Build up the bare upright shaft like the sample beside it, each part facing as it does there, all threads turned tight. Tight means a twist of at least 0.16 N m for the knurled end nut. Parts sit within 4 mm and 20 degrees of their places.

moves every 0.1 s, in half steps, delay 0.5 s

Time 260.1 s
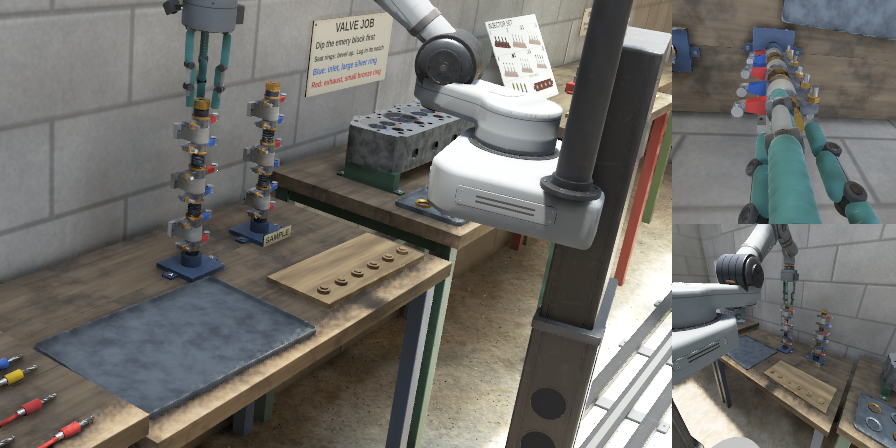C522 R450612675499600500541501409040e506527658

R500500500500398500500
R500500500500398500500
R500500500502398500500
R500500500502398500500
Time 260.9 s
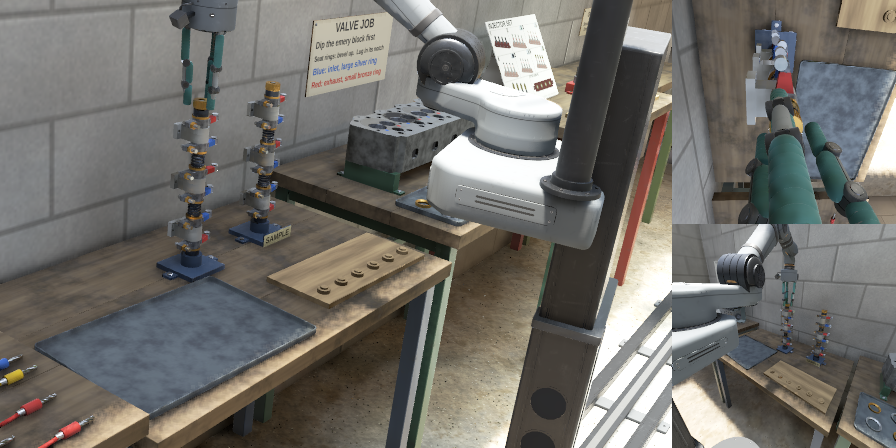C522 R449612675499600500595501530040e506528659

R500500500500398498500
R500500500502398500500
R500500500502398500500
R502500498502398500500
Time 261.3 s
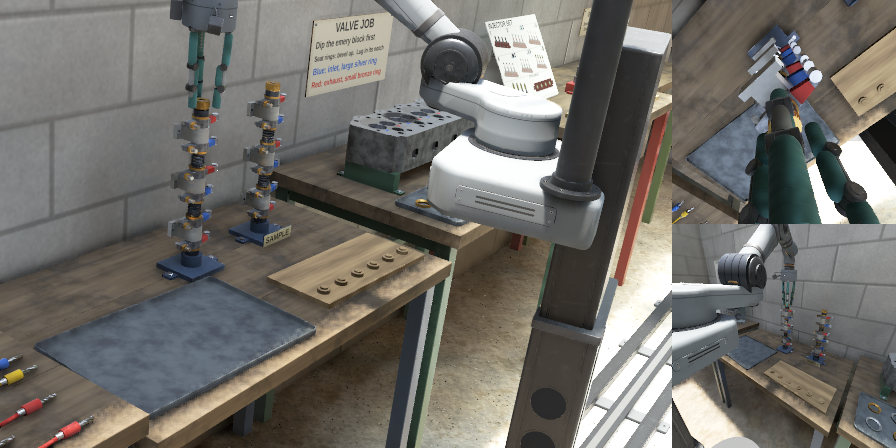C522 R450612675499600500547500588040e507529659

R500500500502400500500
R500500500502400498500
R500500500502398498500
R500500500502400500500
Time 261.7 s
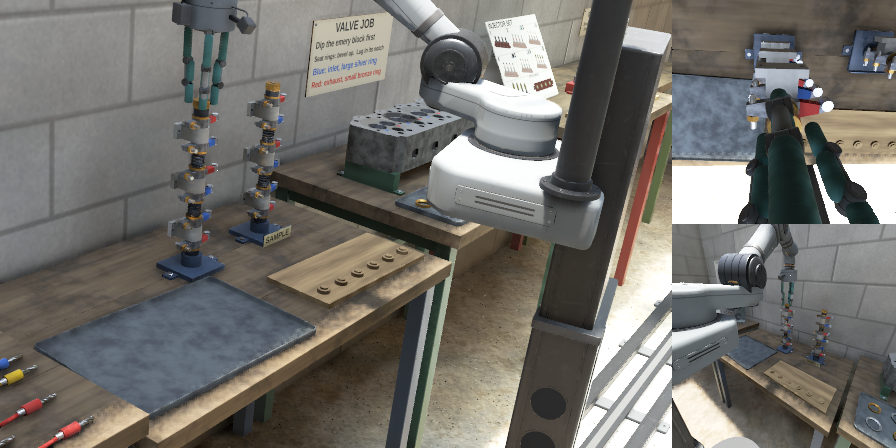C522 R449612675499600500472500596040e507529659

R500500500500420500500
R500500500500442500500
R500500500500468500500
R500500500
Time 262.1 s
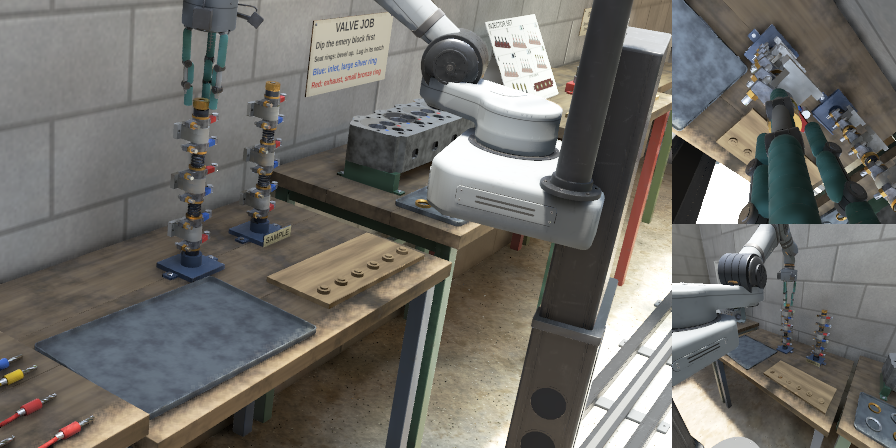C522 R450612675499600500413499550040e507529659

hold
R500500500502502500481
hold
R500500500500500500500
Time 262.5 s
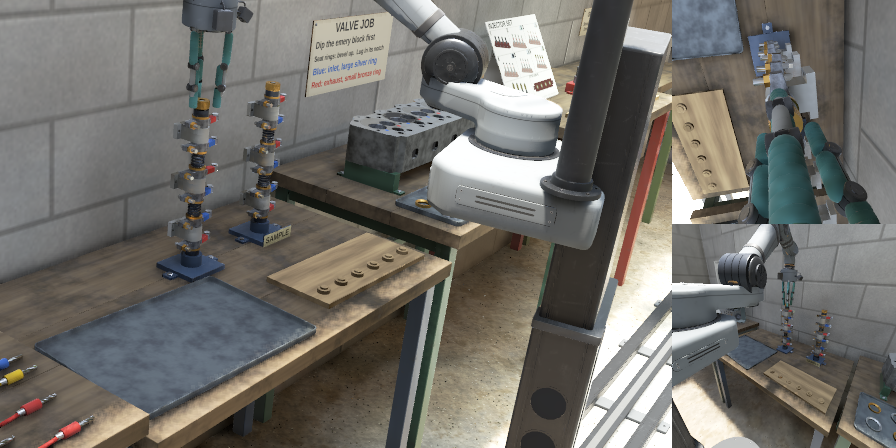C522 R450612675499600499400499497040e507530660

hold
hold
hold
hold
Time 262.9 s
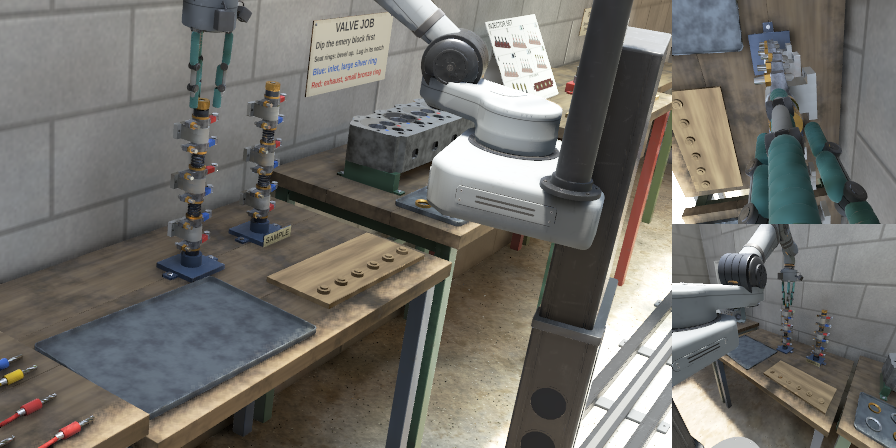C522 R450612675499600500400499496036e507529659

hold
R502500502500508500500
R502500502500544500500
R502500502498582500500e500504504
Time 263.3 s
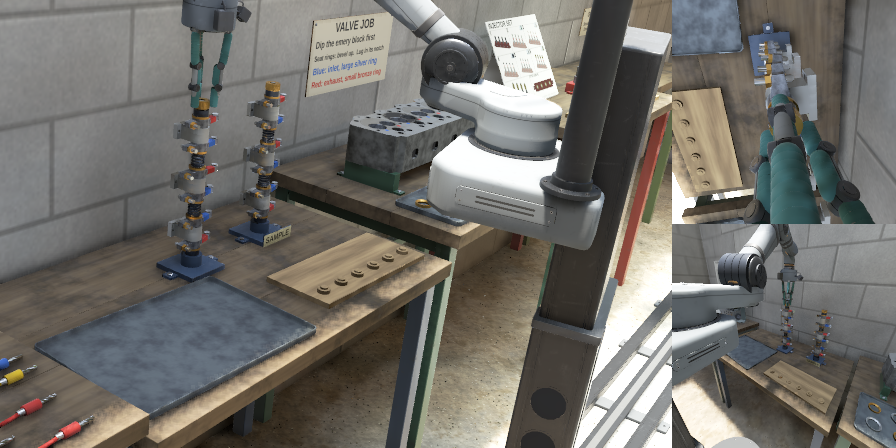C522 R449612675499600500400499496029e507529659

R502500502498598500500
R502500502498602500500
R502500502498602500500
R502500502498602502500
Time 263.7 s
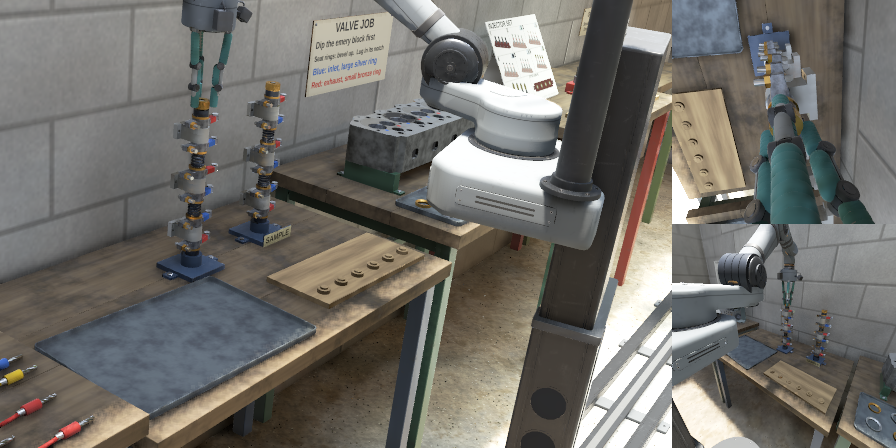C522 R449612675499600500400499503029e507529659

R502500502496604502500
R502500502496604502500e501504506
R502500502498602500500
R502500502498602500500
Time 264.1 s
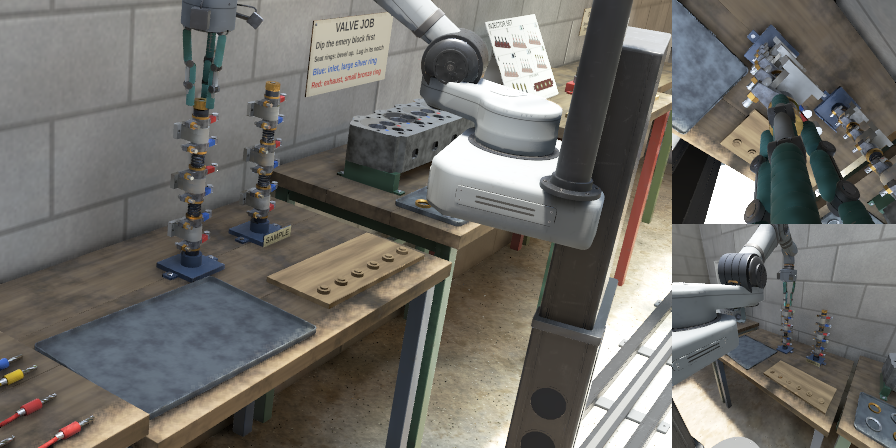C522 R449612675499600501434499575029e506529659

R502500502498604502500
R502500502498604502500
R502500502498602500500
R502500502498602500500
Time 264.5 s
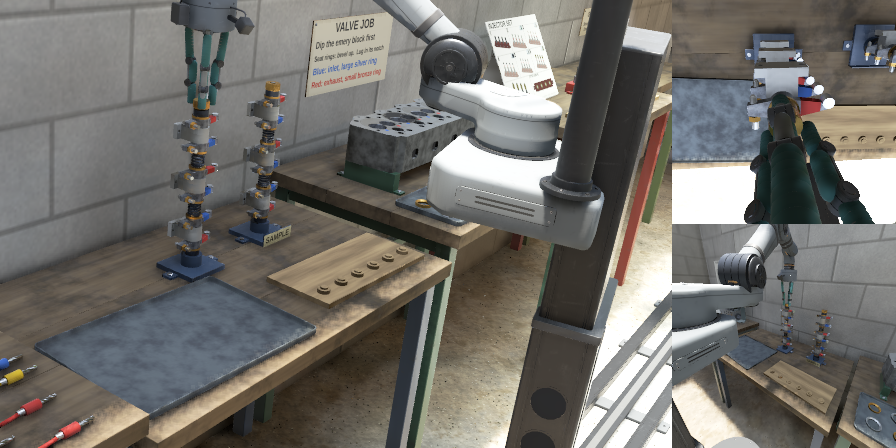C522 R449612675499600500505500600029e506530659

R502500502498604500500
R502500502498604500500e502502504
R502500502498602500500
R502500502498602502500
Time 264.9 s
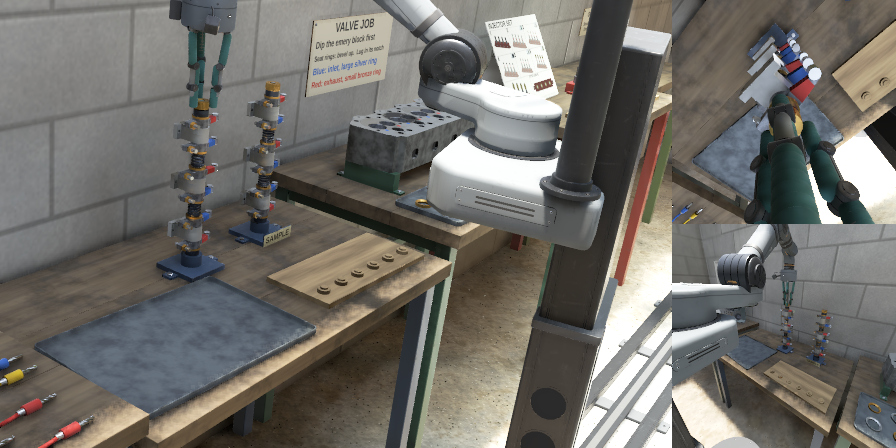C522 R449612675499600500567500574029e506529659

R502500502498602502500
R502500502498602500500
R502500502498602500500
R502500502498604500500
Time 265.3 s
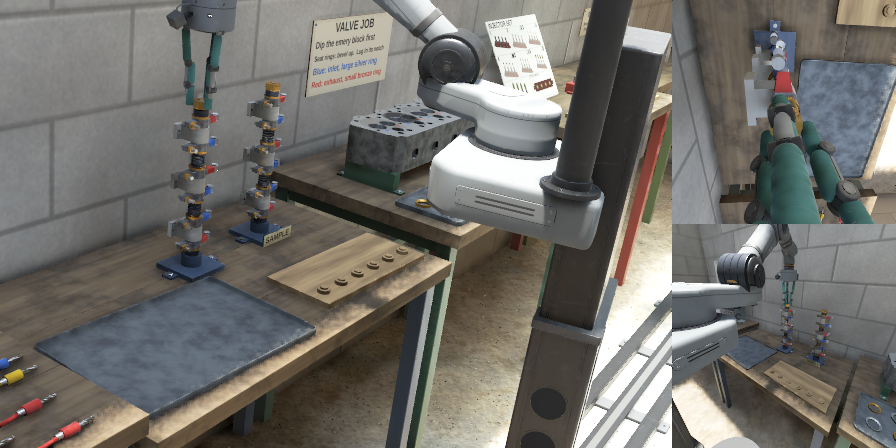C522 R449612675500600500600500497029e506529659

R502500502498604500500
R502500502498602500500
R502500502498602502500e502500502
R502500502498598502500
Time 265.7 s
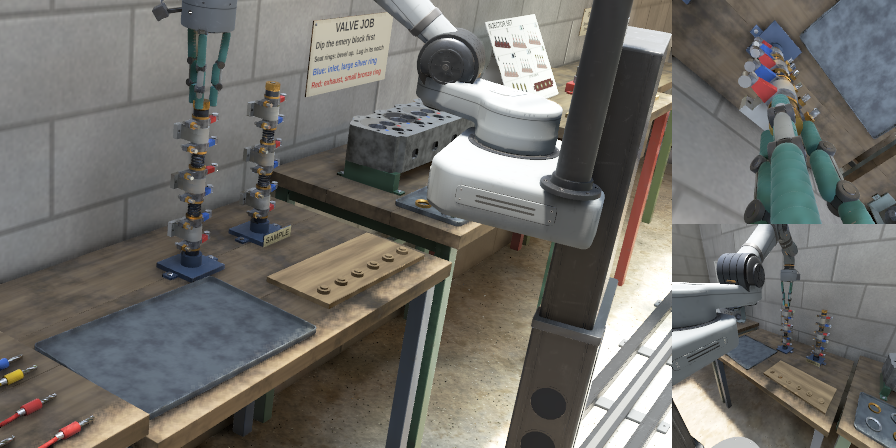C522 R449612675499600500576501435029e506528658

R502500502498580500500
R502500502500558500500
R502500502500532500500
R502500502500510500490
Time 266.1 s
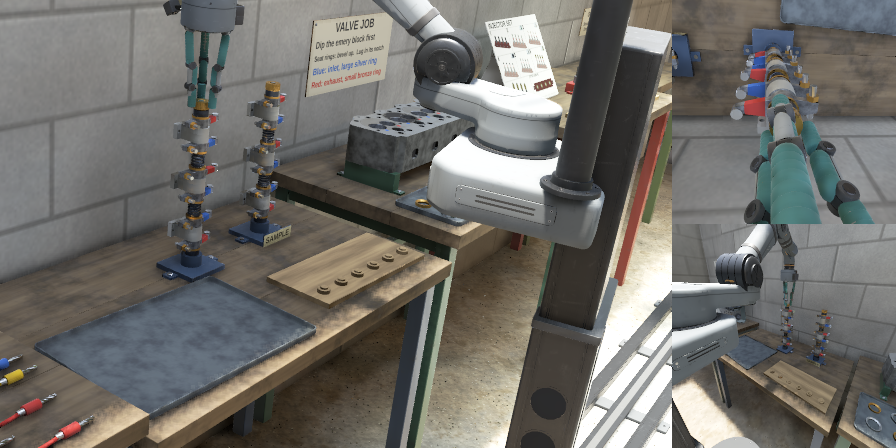C522 R449612675499600500499500400029e505527658

hold
R502500502500500500500
hold
hold
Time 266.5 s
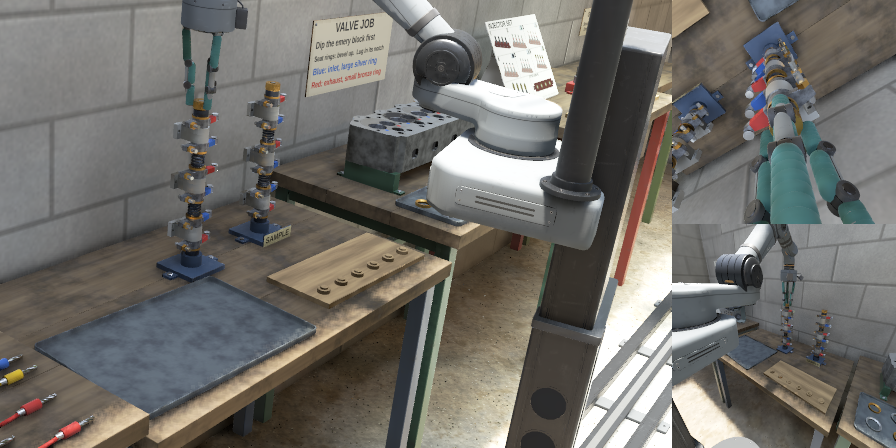C522 R449612675499600500457500410029e505527657

R502500502500498500511
hold
hold
hold
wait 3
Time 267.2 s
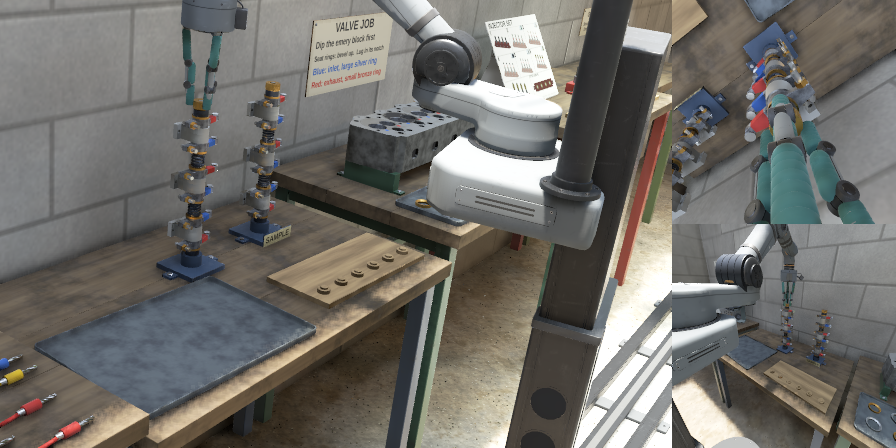C522 R449612675499600500455500411029e505527657

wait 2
R498500498500500500500
R500500500500478500500
R500500500500436500500
R500500500502408500500
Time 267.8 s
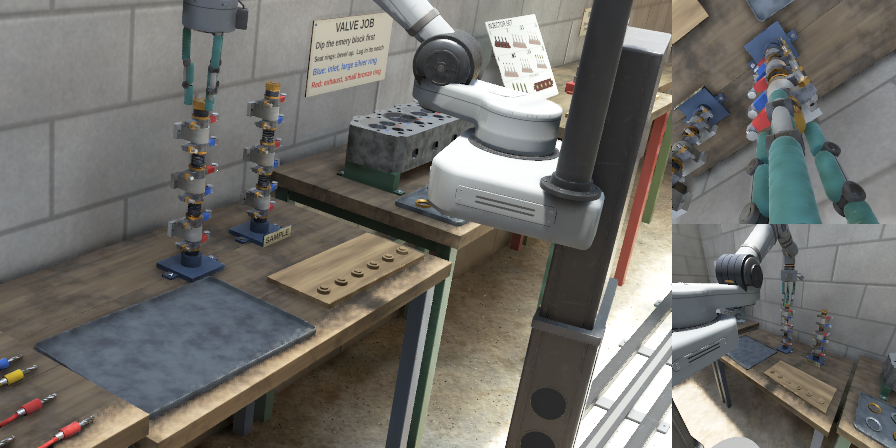C522 R450612675499600500455500411040e505527658

R500500500502398500500
R500500500502398500500
R498500500502398500500
R500500500502398500500
